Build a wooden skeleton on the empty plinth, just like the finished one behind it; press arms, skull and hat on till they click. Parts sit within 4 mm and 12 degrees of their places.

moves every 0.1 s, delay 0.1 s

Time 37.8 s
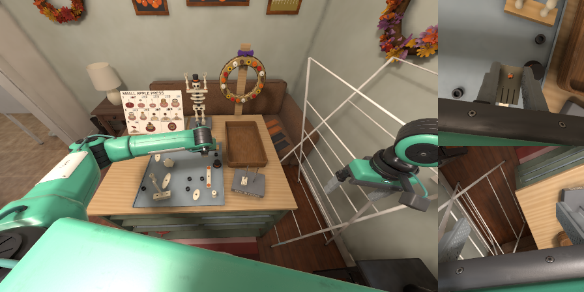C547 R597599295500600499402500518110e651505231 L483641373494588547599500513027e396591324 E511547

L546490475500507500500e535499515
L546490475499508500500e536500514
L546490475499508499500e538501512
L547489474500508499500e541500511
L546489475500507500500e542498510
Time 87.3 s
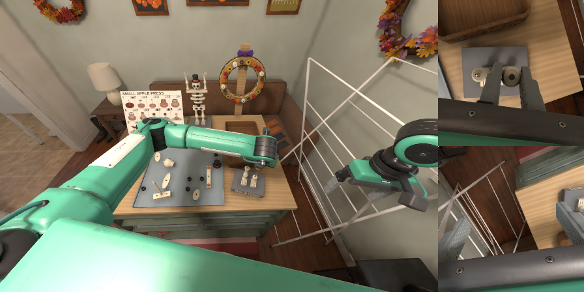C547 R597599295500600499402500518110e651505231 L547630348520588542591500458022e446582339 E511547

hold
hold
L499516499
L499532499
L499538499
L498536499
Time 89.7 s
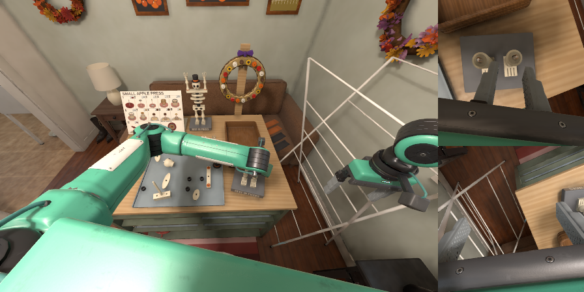C547 R597599295500600499402500518110e651505231 L542636342522588541588500453031e440585338 E511547

L469495495499518500500
L470498497499518500500
L471500498500518500500
L471500498500518500500
L470500498500519500500
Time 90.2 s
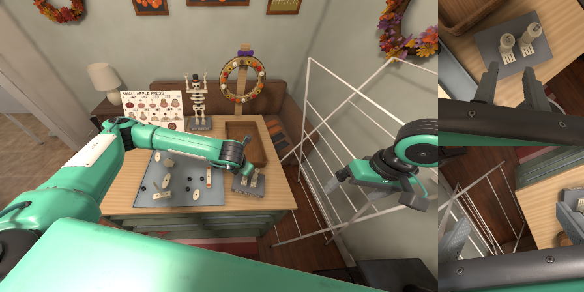C547 R597599295500600499402500518110e651505231 L528632339533588533571500429031e418579336 E511547

L470500498500519500500
L470500498499518500500e461484488
L470500498499518500500e463483487
L470500498500518500500e466483486
L470500497500518500500
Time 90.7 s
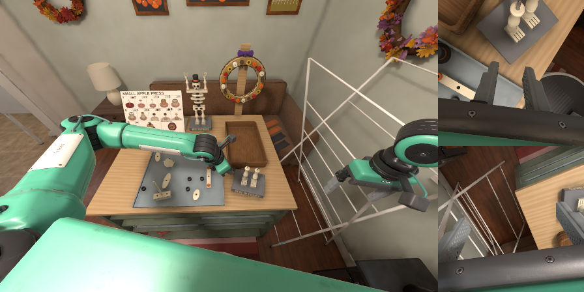C547 R597599295500600499402500518110e651505231 L511631338543588518539500408031e396573330 E511547

L470500497500519500500
L469500497500519500500
L469500497500518500500
L470500497500518500540
L470500497500519500540
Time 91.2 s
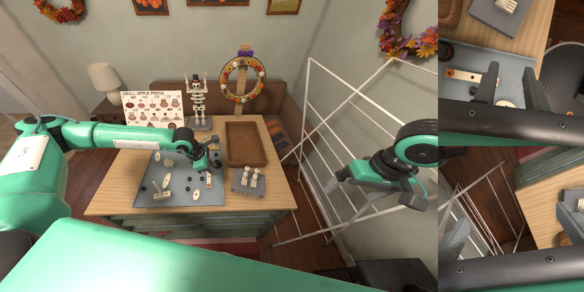C547 R597599295500600499402500518110e652505231 L495631336547588503505500400031e380567320 E511547

L469500497500519501540
L469500497500519501538
L469500497500519500500
L469500497500519500500e487494487
L469500497500518500500e488493488
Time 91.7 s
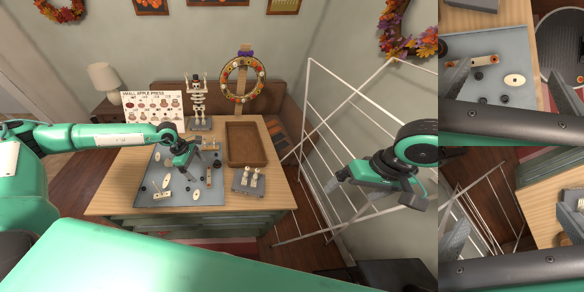C547 R597599295500600499402500518110e652505231 L479630335545588486470500405099e369565311 E511547

L469500497500518500500e490494489
L469500497500519500500
L468500497500519500500
L468501497500519501500
L468501497500518501500
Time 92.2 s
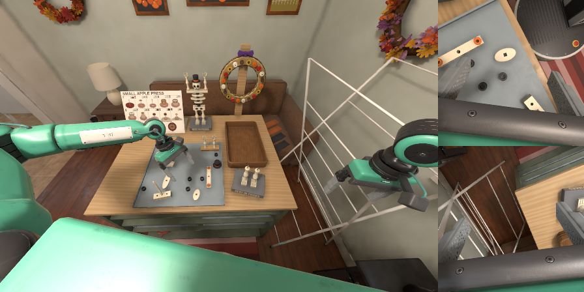C547 R597600295500600499402500518110e652505232 L462630333538588472439500421099e363563304 E511547

L468501497500519500500
L468504498500519500500
L469507498500519501500
L468512498500518501500
L468516498500518500500
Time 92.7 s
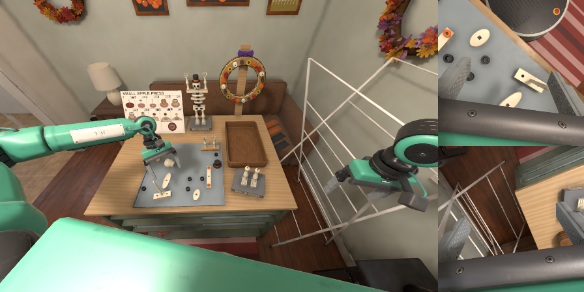C547 R597599295500600499402500518110e652505232 L446631332527588461417500444099e360562299 E511547

L469525498500517500500
L473533498500516501500e502502503
L480539498500512501500e504506505
L487542500500508500500e506509507
L493545499500504500500e508514508
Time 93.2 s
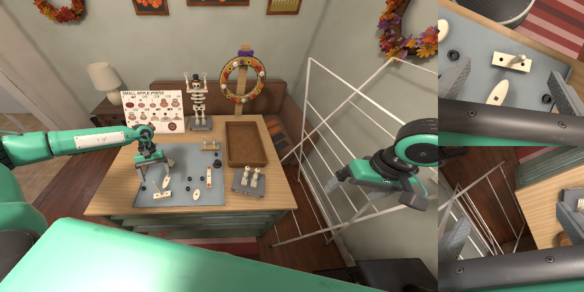C547 R597599295500600499402500518110e652505232 L430643332513588455404500472099e360565299 E511547

L497544499501502501500e508514508
L499536498
L500524499
L500512499
L500505499
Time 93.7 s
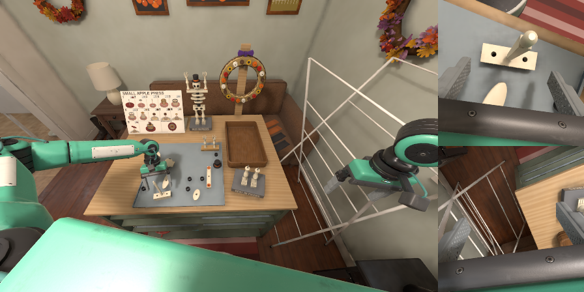C547 R597599295500600499402500518110e652505231 L428665331510588454403500478099e364572302 E511547

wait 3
L500500499
hold
L501500499
hold
hold
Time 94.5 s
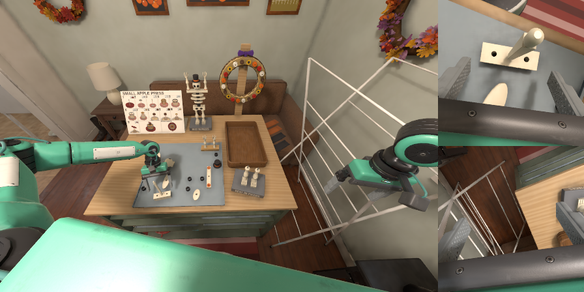C547 R597599295500600499402500518110e652505231 L428666331510588454403500477099e364572302 E511547

hold
L502508493
L503515487
L504519485
L503519487
L502517492
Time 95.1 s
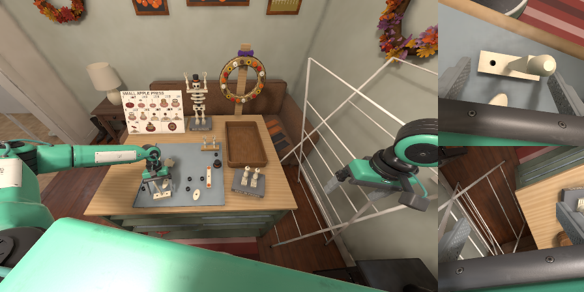C547 R597599295500600499402500518110e652505231 L429671327510588454403500477099e364574302 E511547

L501514497
L500508499
hold
hold
hold
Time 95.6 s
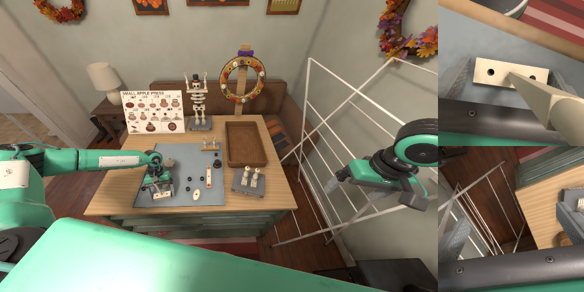C547 R597599295500600499402500518110e652505231 L429677325510588454403500477099e365577303 E511547

L500501500500501500472
hold
hold
hold
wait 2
L502494499500499500500
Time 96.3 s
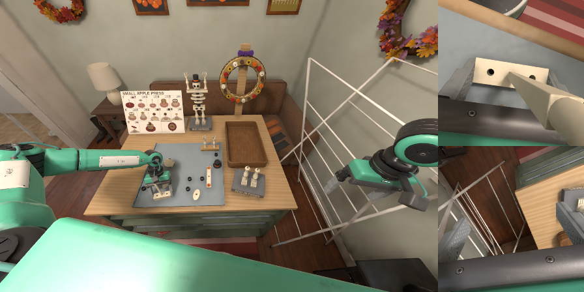C547 R597599295500600499402500518110e652505232 L429677326510588454402500478083e366577303 E511547

L504482499500497500500
L510477500500493500500
L521482501500487499500e498492500
L528487502500482499500e501495503
L530490503500481500500e502496504
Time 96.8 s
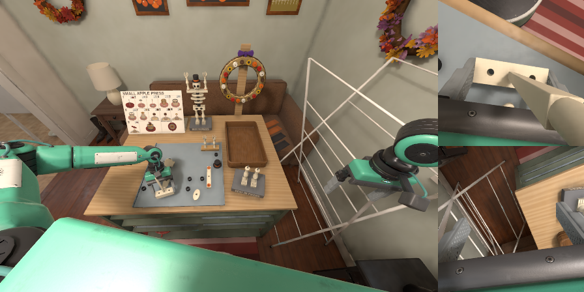C547 R597599295500600499402500518110e652505232 L436669326517588456407500464083e364574302 E511547

L530491503500481500500
L530491503500481499500
L529491502500481499500
L529491502501481500500
L529492503501481500500
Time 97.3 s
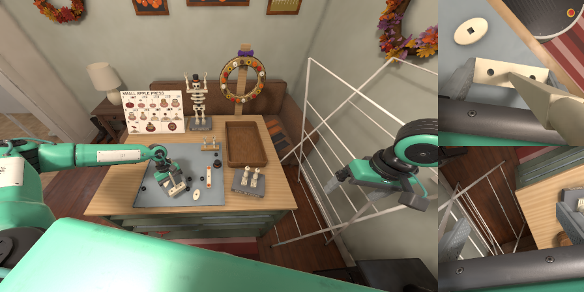C547 R597599295500600499402500518110e652505231 L452663328531588465425500433083e365574304 E511547

L529491504500481500500
L528491503500481499500
L528491503500481499500
L528491503500482500500
L528491504500481500500e508497510
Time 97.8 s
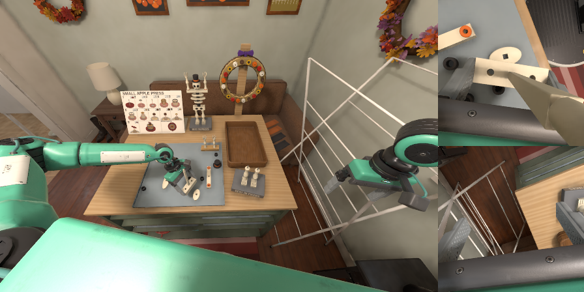C547 R597599295500600499402500518110e652505232 L468658331542588478454500411083e368575306 E511547

L528491504500481500500
L528491503500481500500
L527491503501481500500
L528491503501481500500
L527491504500481500500
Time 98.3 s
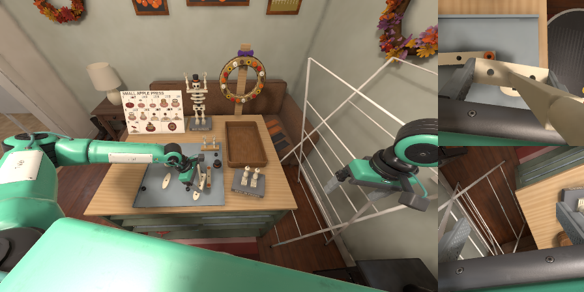C547 R597599295500600499402500518110e652505231 L483653334546588494488500401083e373575312 E511547

L527491503500481499500
L527491503500480499500
L527491503500480500500
L527491504500481500500e524506516
L526491503500481500500
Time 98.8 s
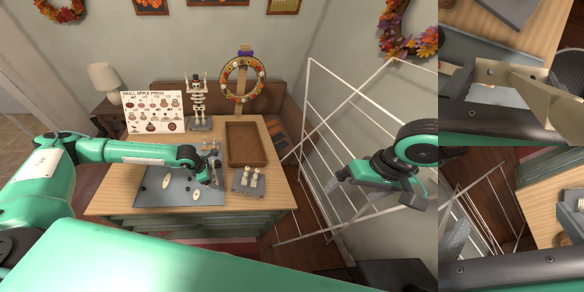C547 R597599295500600499402500518110e652505231 L498648336545588511524500403083e382580319 E511547

L526491503500481500500
L526492503500481500500
L526491503501481500500
L526491503501481500500
L525491503500481500500
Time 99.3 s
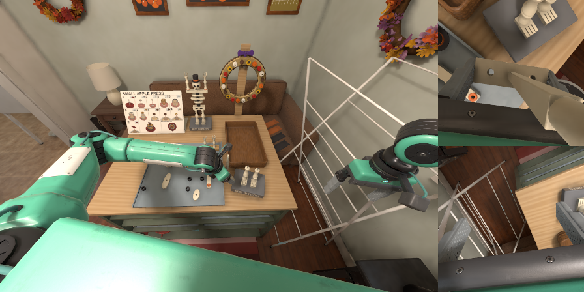C547 R597599295500600499402500518110e651505231 L512643339539588527556500417083e398586326 E511547

L525490503500481500500e538506513
L525490503501481500500e540503513
L525491502501481500500e541503511
L525491502500481500500
L525491502500481499500
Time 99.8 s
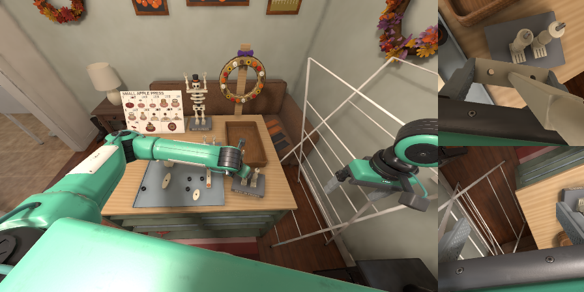C547 R597599295500600499402500518110e651505231 L526637341527588538582500443083e418591333 E511547

L524491502500481499500
L523491502501482500500
L520492501501484500500
L514494500500488500500
L507496500500493500500
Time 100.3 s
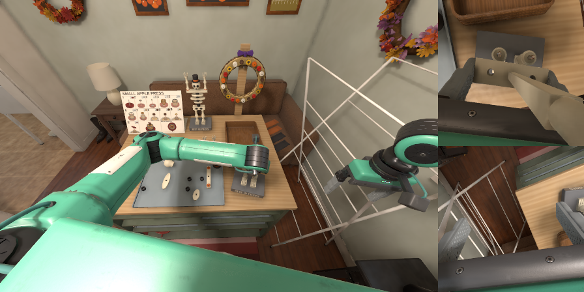C547 R597600295500600499402500518110e651505231 L538633343513588545596500472083e440594335 E511547

L502498500
hold
hold
hold
hold
L499501499
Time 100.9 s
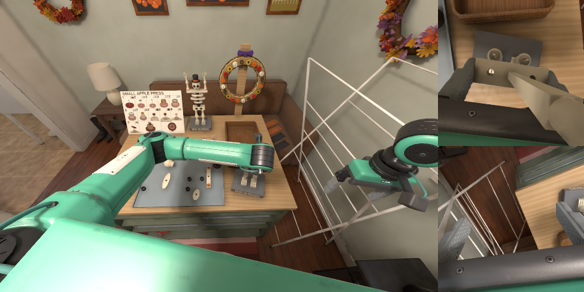C547 R597600295500600499402500518110e651505231 L540632343511588545597500476083e444594335 E511547

hold
L498501500
hold
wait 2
L500502504
L501503509
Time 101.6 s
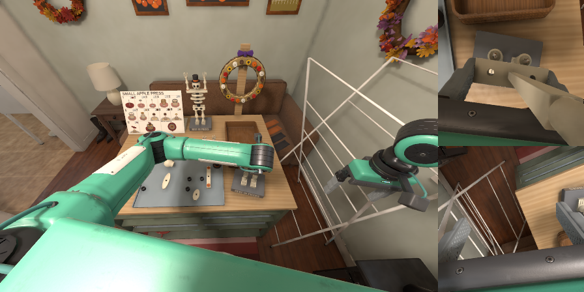C547 R597600295500600499402500518110e651505231 L539632343511588545597500476083e444594335 E511547

L501502511
L501502510
L500504507
L500505504
L499506502
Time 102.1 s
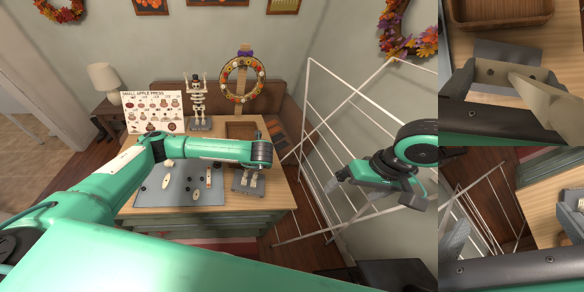C547 R597600295500600499402500518110e651505231 L540634348511588545597500476083e444593335 E511547

L499507500
L499509499
L499509499
L498506499
L498503499
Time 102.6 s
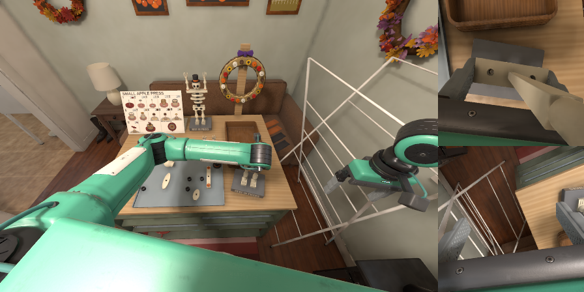C547 R597599295500600499402500518110e651505231 L541637349511588545597500476083e443595334 E511547

hold
hold
L499506500
L499511500
L498508499
